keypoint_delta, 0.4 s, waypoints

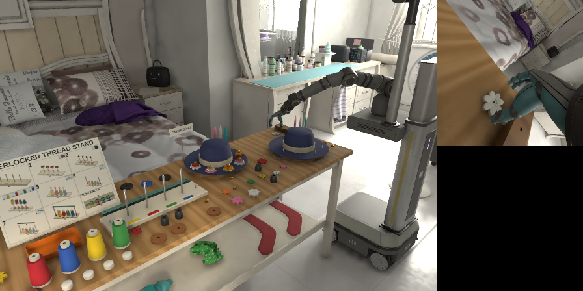R 344 729 1936, 0 100 0, -73 0 68, 68, tips 12 -2 105, 20 79 106, 5 79 105. Base. Camera 784, -1 40 92, 100 2 0

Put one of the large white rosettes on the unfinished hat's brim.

R500545498496500503503500498t500500500i500500500m500500500 B500500500
